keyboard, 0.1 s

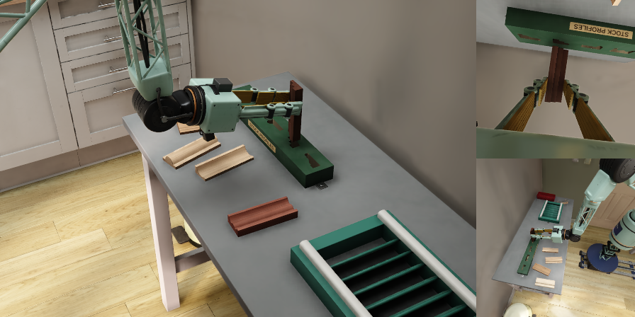R 100 802 1281, 86 26 44, -45 0 89, 44. Camera 968, -1 60 80, 100 2 0

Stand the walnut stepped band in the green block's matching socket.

> f1 x11
